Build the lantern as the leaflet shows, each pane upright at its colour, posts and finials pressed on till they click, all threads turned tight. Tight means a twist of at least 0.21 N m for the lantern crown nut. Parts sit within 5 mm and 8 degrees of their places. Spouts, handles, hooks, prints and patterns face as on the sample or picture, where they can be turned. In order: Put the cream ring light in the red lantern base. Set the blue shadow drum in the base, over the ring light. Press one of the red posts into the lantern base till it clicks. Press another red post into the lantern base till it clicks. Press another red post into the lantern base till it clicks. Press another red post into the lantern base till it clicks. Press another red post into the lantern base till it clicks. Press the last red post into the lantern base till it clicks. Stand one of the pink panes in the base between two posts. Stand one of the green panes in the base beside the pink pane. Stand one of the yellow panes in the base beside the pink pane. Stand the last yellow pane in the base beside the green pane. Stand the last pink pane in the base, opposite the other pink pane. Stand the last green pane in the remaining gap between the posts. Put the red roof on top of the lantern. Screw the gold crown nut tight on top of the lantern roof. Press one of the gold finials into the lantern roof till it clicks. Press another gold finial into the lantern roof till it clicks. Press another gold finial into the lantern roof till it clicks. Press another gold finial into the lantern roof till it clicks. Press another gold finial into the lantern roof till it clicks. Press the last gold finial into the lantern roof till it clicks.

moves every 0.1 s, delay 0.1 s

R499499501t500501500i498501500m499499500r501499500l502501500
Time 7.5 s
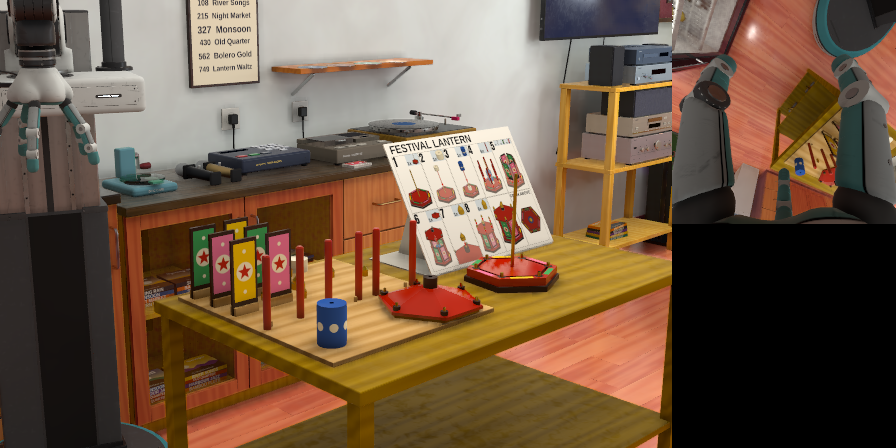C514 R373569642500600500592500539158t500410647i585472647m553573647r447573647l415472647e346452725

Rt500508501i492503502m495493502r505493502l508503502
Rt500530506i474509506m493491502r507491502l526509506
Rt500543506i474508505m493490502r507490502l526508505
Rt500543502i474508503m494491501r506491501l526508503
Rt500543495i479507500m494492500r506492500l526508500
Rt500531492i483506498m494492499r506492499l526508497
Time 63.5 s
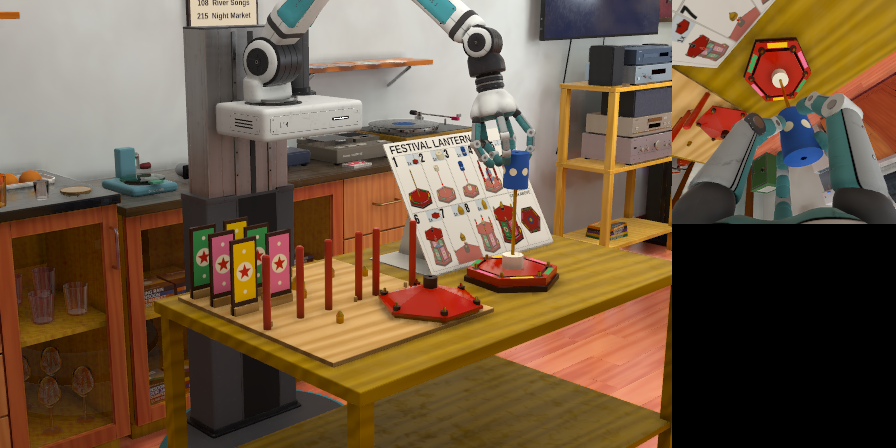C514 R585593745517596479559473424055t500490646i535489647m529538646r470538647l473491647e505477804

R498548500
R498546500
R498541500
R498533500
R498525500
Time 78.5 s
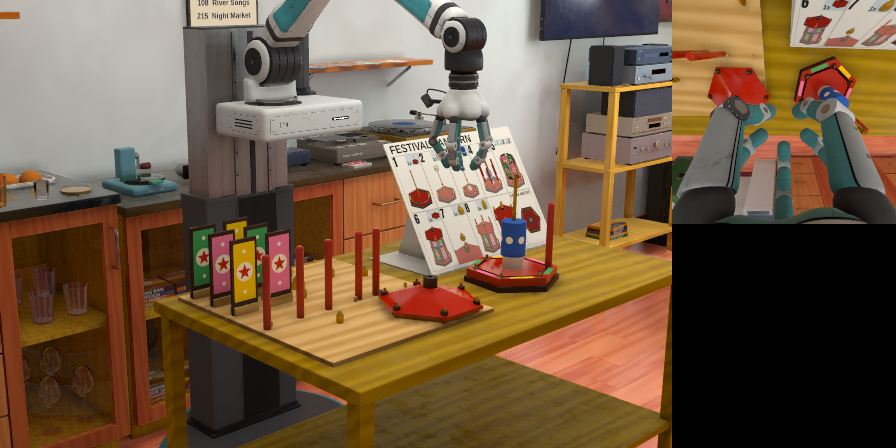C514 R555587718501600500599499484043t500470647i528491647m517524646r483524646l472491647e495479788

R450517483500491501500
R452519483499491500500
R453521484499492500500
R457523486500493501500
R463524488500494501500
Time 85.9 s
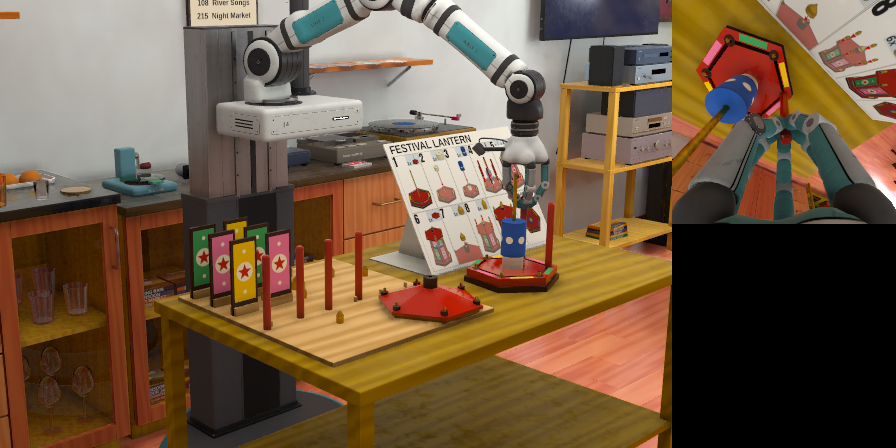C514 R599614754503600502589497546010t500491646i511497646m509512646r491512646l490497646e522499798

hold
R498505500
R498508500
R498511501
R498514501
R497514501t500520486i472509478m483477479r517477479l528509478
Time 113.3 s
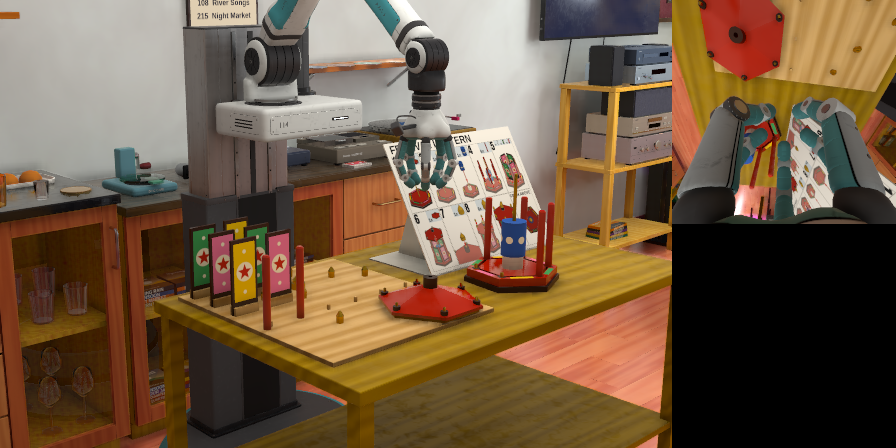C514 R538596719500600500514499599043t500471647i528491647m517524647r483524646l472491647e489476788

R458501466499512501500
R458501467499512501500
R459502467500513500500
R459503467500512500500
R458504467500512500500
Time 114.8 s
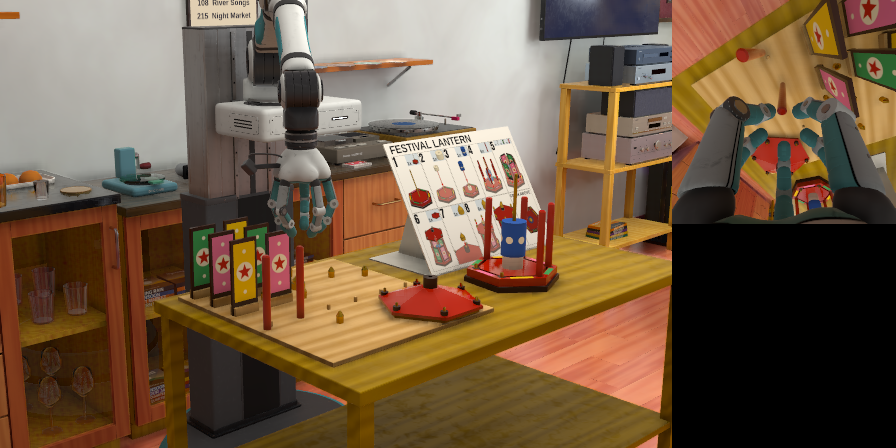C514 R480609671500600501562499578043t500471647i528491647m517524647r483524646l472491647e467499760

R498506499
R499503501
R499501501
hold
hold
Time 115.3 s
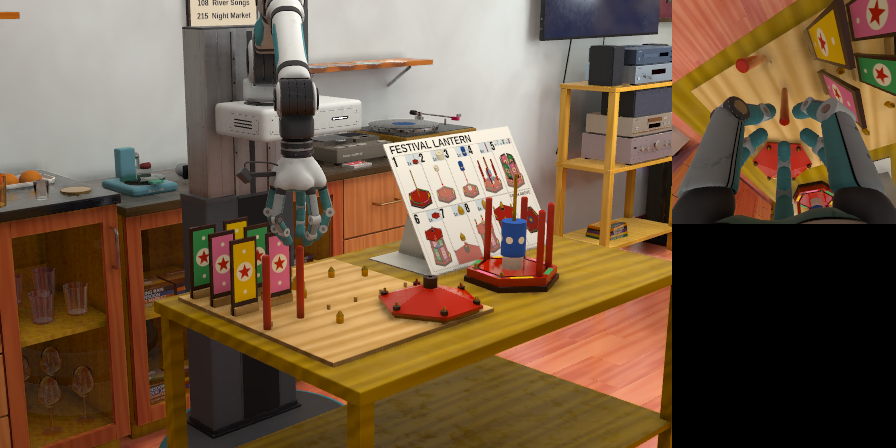C514 R479611670500600500563500578043t500471647i528491647m517524647r483524646l472491647e466501760

hold
hold
R501499502
R502499503
hold
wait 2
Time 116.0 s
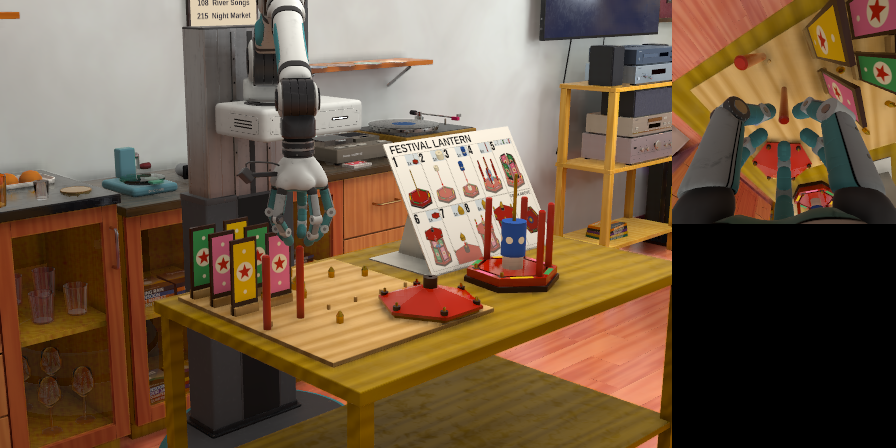C514 R480611670500600500563500578043t500471647i528491647m517524647r483524646l472491647e467500760

R500504501t500504500i496501500m498498500r502498500l504501500
R499511501t500506500i494502500m497496500r503496500l505502500
R499515501t500506500l506502500
R500515501t500506500i494502500m497496500r503496500l506502500
R500511501t500506500i494502500m497496500r503496500l506502500
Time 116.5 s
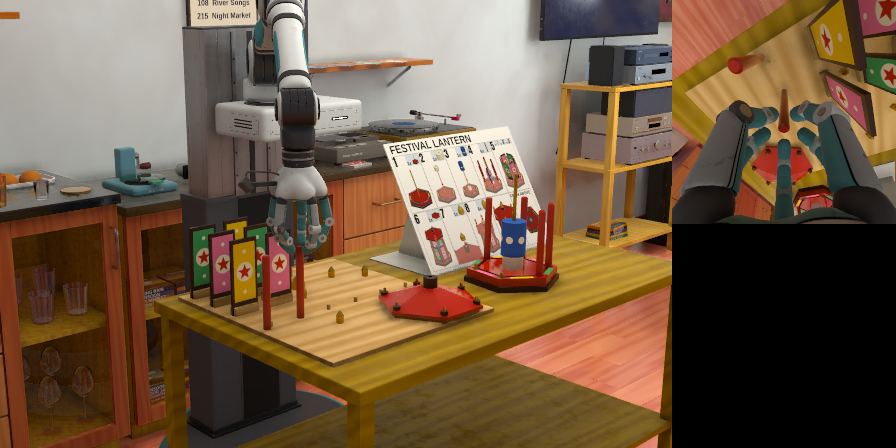C514 R479617670500600500563500578032t500477647i523493647m514520647r486520647l477493647e467504758

R500506501t500506500i494502500m497496500r503496500l506502500
R499502502t500506500i494502500m497496500r503496500l506502500
Rt500506500i494502500m497496500r503496500l506502500
Rt500506500i494502499m497495500r503496500l506502499
R500499501t500506500i493502499m497495500r503495500l506502499
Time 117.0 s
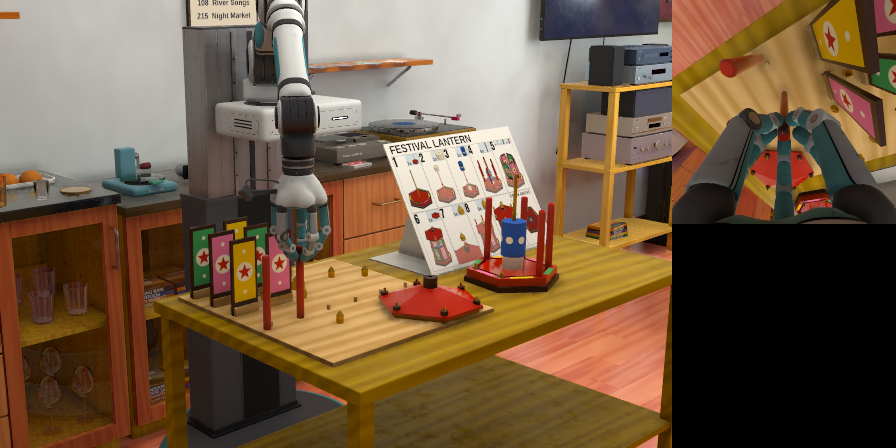C514 R479619670500600500563500578017t500487647i514496647m510514647r490515647l486495647e467505758

Rt500506499i494502499m497495499r503495499l506502499
Rt500502499i498501499m498498499r501498499l502501499
Rt500509494i487504492m492489492r508489492l513504492
Rt500517488i477507483m486481484r514481484l523507483
Rt500521485i472509477m482476478r518476478l529509477
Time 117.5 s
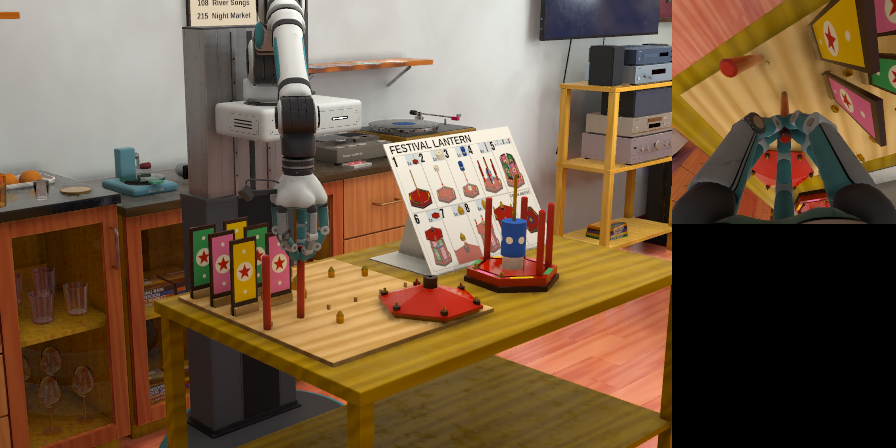C514 R479619670500600500563500578010t500490646i511497646m509512646r491512646l488496646e467505758

Ri473509478r517477479l528509478
R500498501
R500496501t500519487
R500493501
R501488502
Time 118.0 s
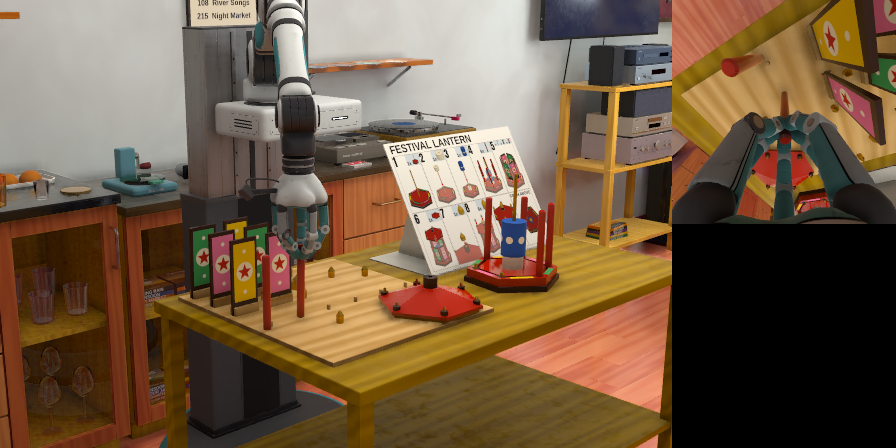C514 R479618670500600500563500578010t500491646i511497646m508511646r491512646l489496646e467504758

R504480504500501500500
R510473506500502500500
R523470511500507500500
R535471518500513500500
R544476522500515500500
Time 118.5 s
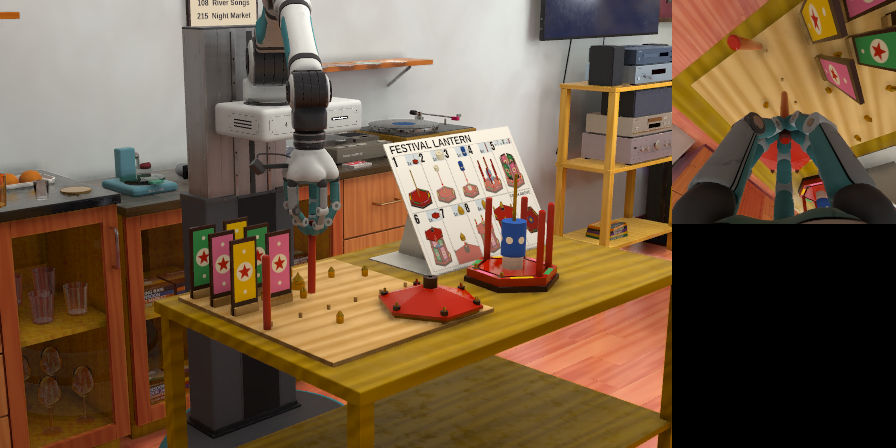C514 R489605675500600500571500570010t500491646i511497646m508511646r491512646l489496646e471495764

R547481523501515500500
R548486524501514500500
R548489524500514500500
R549492524500515500500
R549494524500515500500
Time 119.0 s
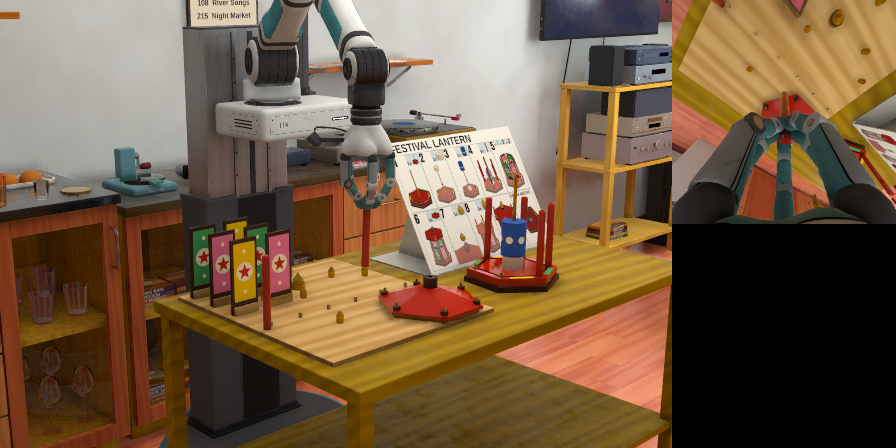C514 R516598687500600500588501547010t500491646i511497646m508511646r491512646l489496646e482488772

R549496524500514499500
R549497524501514499500
R549498525501514500500
R549500525500514500500
R549501524500514499500
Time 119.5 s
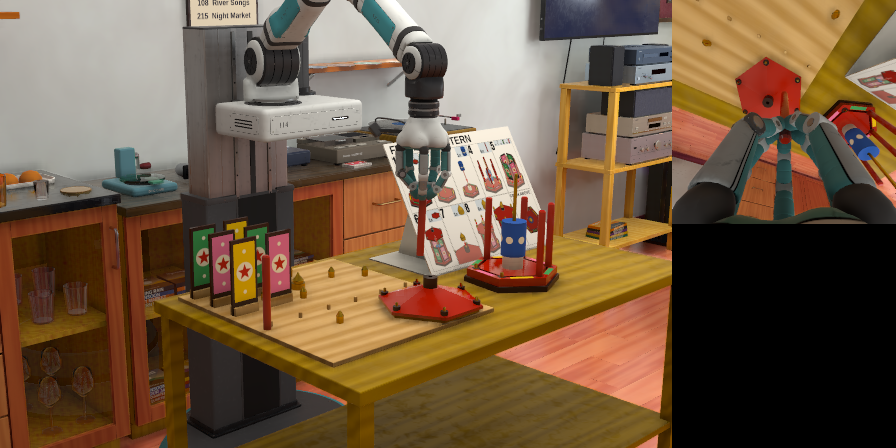C514 R544597701499600500598501522010t500491646i511497646m508511646r491512646l489496646e494489778

R548503523500513499500
R548506523500513499500
R547507523500513499500
R544510522500512500500
R540512520500510500500
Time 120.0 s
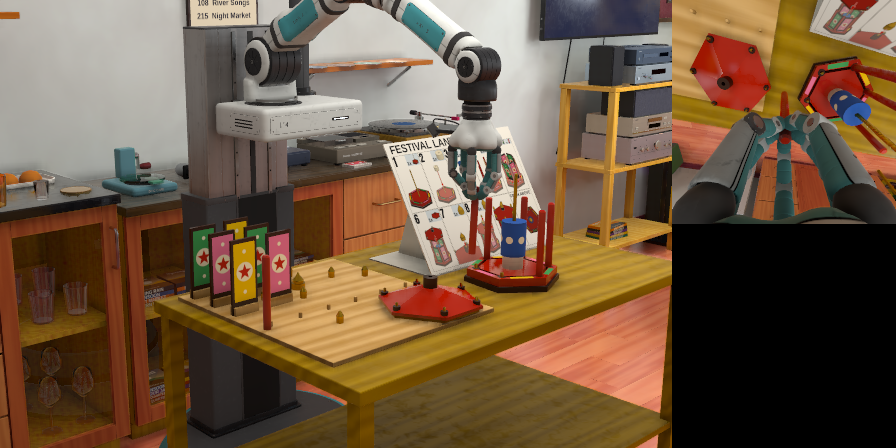C514 R571601713499600500600501497010t500491646i511497646m508511646r491512646l489496646e507496782

R532513516500506499500
R522513511
R513512507i474508479
R507510504
R502507502
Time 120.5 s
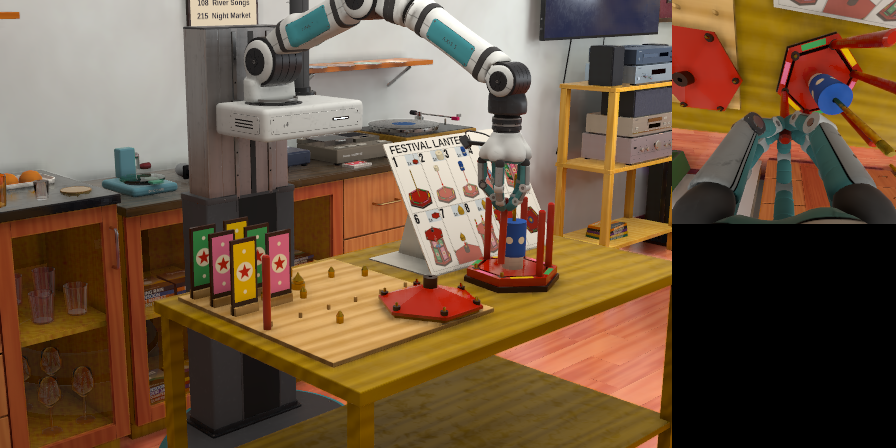C514 R583608719500600500600500492010t500491646i510497646m508511646r491512646l489496646e514504783

R500504501
hold
hold
R498499500
hold
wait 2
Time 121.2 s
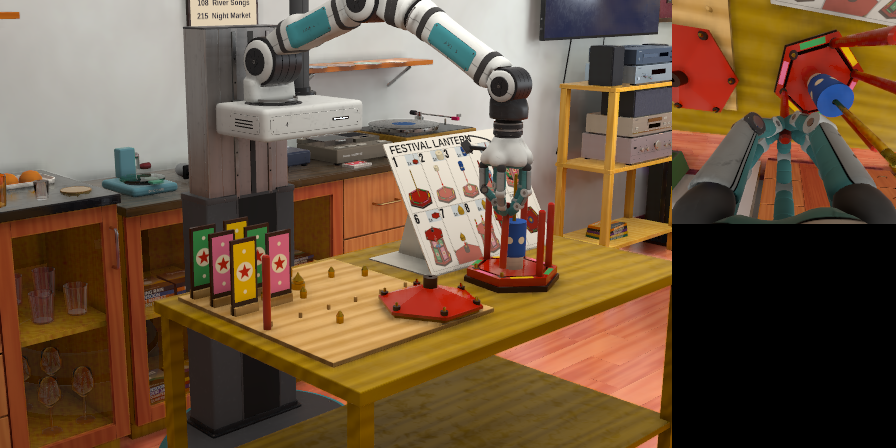C514 R583610719500600500600500492010t500491646i510497646m508511646r491512646l489496646e515505783

R498499500
R497499499
hold
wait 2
R497502500499501499500
R495505500499501498500
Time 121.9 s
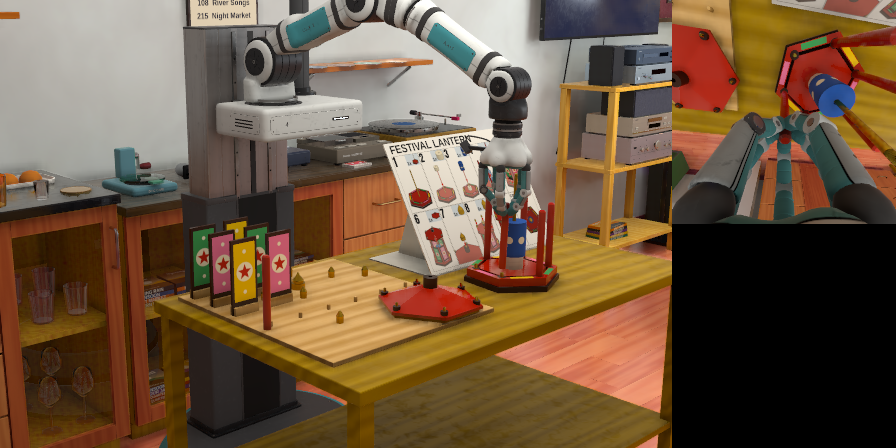C514 R583610719500600500600500492010t500491646i510497646m508511646r491512646l489496646e514504783

R495505501
R498504500
R499504500
R498505500
R498504500
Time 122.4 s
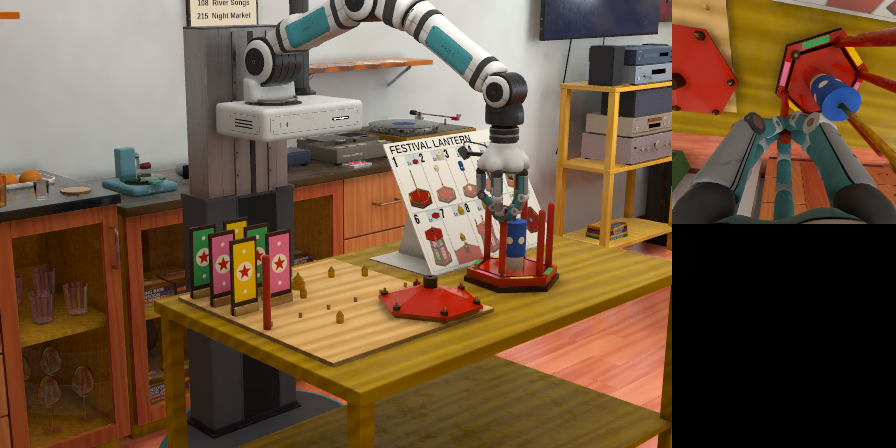C514 R582613719502600499600498491010t500491646i510497646m508511646r491512646l489496646e514505782

R498503500t500518488i474507480m482478479r518477479l527510478
hold
hold
R499505501
R499509501
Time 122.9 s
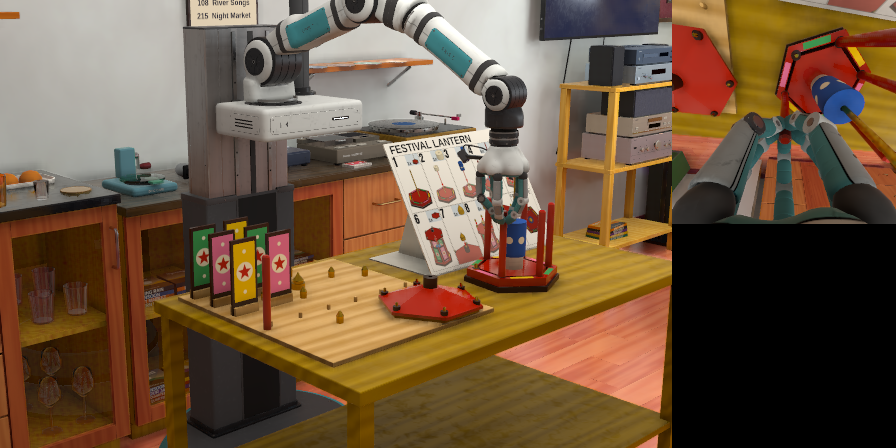C514 R582614719502600499600498491009t500491646i510497646m508511646r492512646l489497646e514505782

R498511501
R497514501t500520486i473508479m483477480r516477480l527509479
hold
hold
R497508500
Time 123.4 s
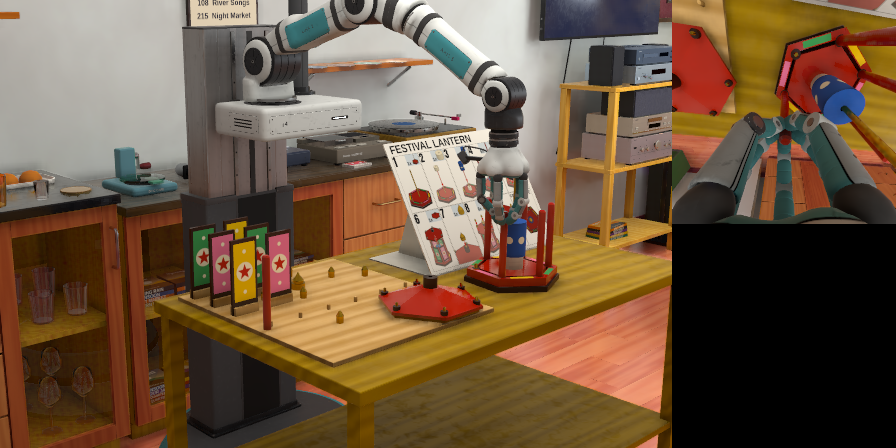C514 R582615719502600498600497491009t500491646i510497646m509511646r492512646l489497646e515506782

R497502501
R498499500
R498497500
R498496500
hold
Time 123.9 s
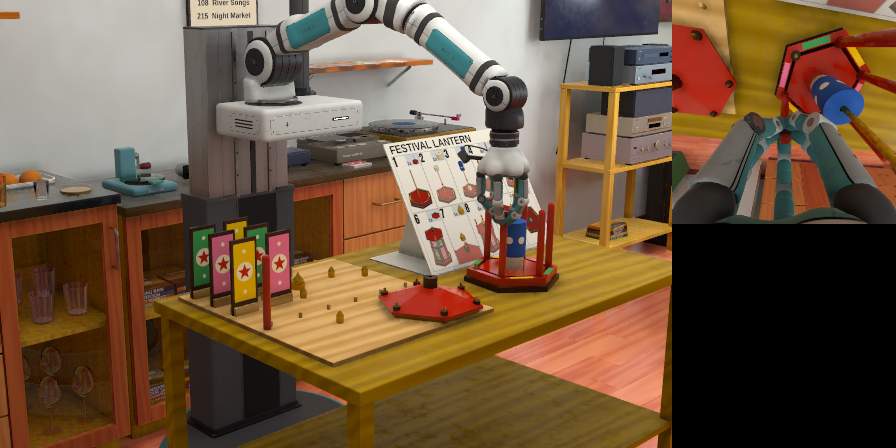C514 R582614719501600499600499491010t500491646i510497646m509511646r492512646l489497646e514505782

hold
R498498500t500510494i485505491m491487491r509487491l515505491
R498500500t500500499i499500500m500499500r500499500l501500500
Rt500499500i501500500m500501500r500501500l499500500
R498500500
R498500500t500500499i500500499m500500499r500500499l500500499
R498498500t500499499i500500499m500500499r499500499l499500499
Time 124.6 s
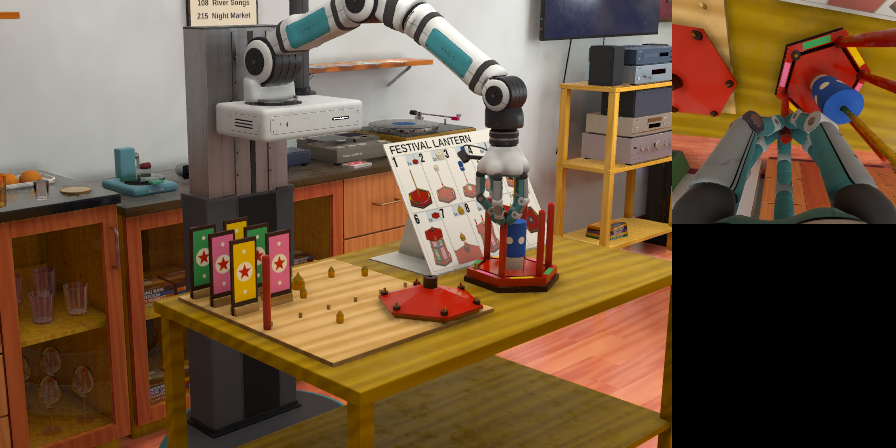C514 R582614719502600499600498491014t500488646i513496647m510514647r491514646l487496646e514505782

R498492500t500495499i504498499m502503499r497503499l496499499
R498484500t500490501i509496500m505507500r494507500l492497500
R496476499t500488501i512496500m508511500r493510501l489496501
R492472497t500487501i512496501m507511501r493510501l488496501
R480473490500505500500m504506501r496506501
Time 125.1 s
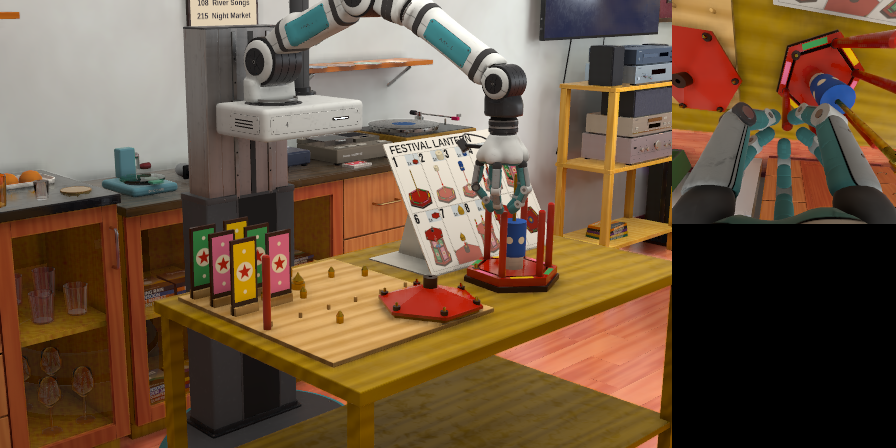C514 R580605718502600499600498491038t500475646i524492646m517523646r484523646l477493646e512500783

R467478483500511500500m501502500r498502500
R458484478501514500500m499499500r500499500
R454488475501514500500
R452492474500514500500r501499500
R452493475500514500500
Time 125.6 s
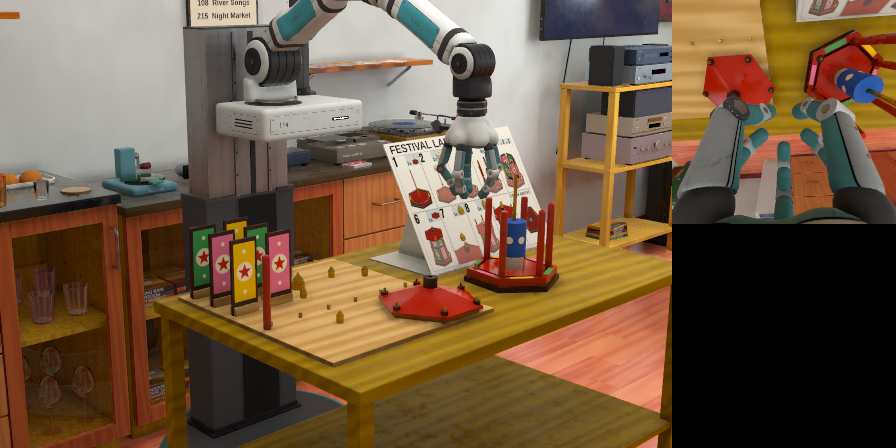C514 R559597706502600499594498467043t500471647i528491647m517524647r482524647l472491646e500491780

R451495475500513501500
R452496474500513501500
R452498475501513500500
R452499475500513500500
R452500475500512501500
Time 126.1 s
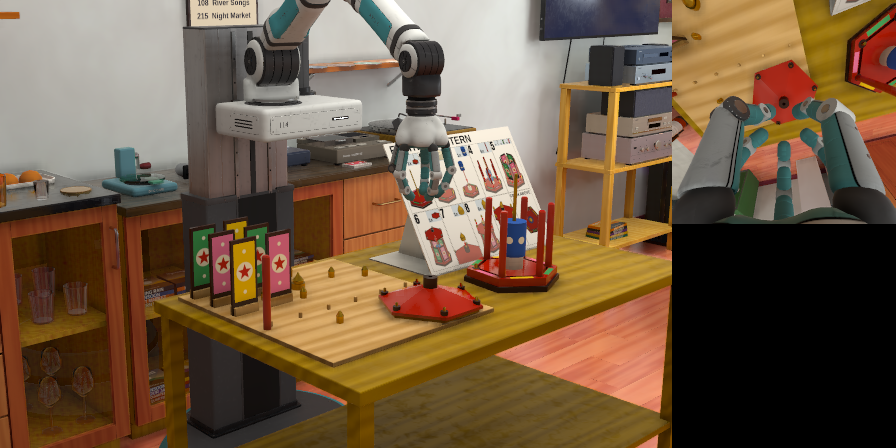C514 R532596692501600499583499444043t500471647i528491647m517524647r483524647l472491646e489489774

R452500475500512501500
R452501475500513500500
R452502475500513500500
R453503475500512500500
R453504475500512501500
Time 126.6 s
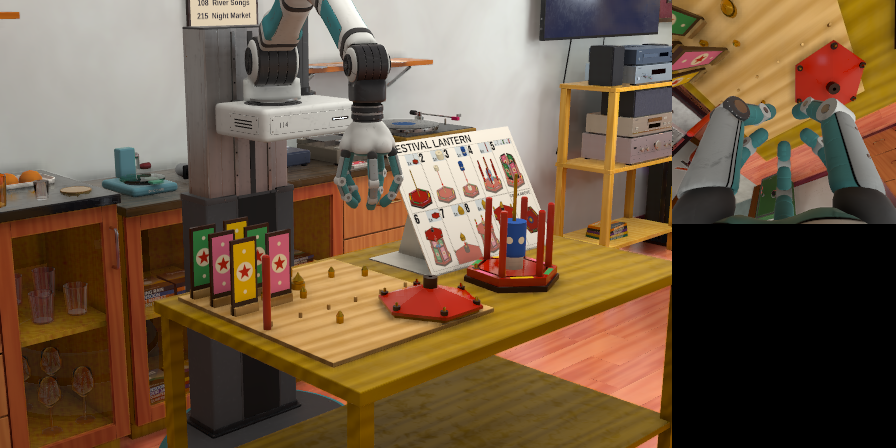C514 R506597677501600500568499426043t500471647i528491647m517524647r483524647l472491646e478493767

R453505475500512501500
R453506476500511500500
R453507476500511500500
R454509476499511501500
R457511478499510501500
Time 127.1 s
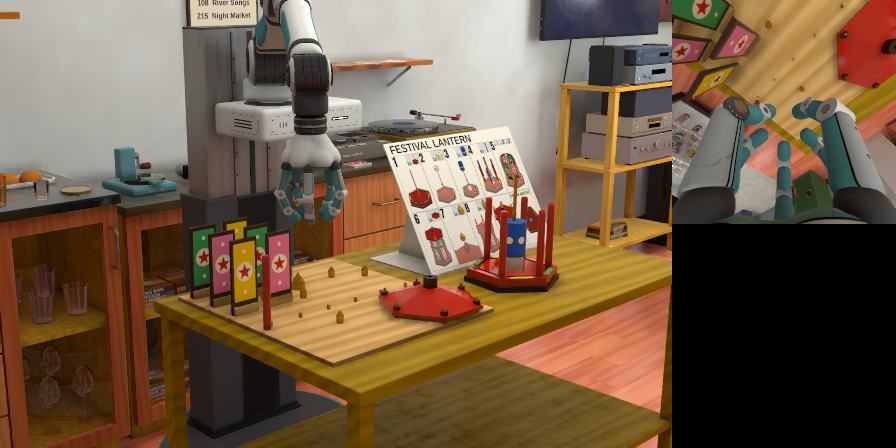C514 R480601663500600500550500413043t500471647i528491647m517524647r483524647l472491646e467504758

R462512481500508500500
R470513485500505500500
R479513489
R487511494
R492509498
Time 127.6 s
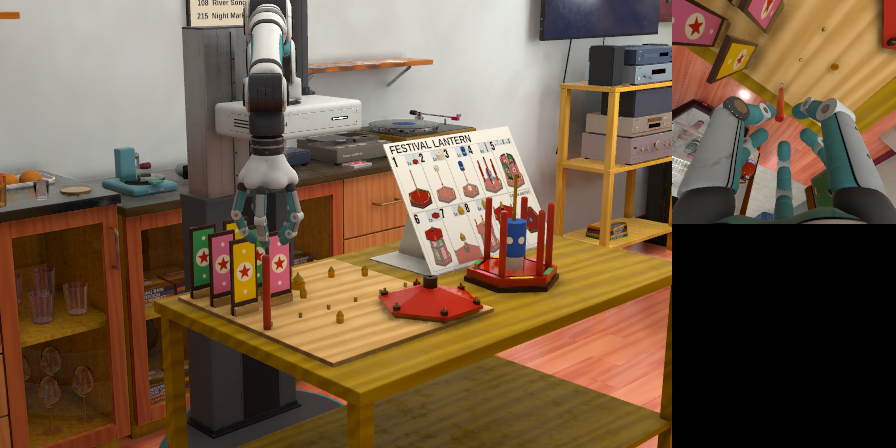C514 R465609655500600501543501409043t500471647i528491647m517524647r483524647l472491646e460517752

R496506499
R499504501
hold
hold
hold
hold
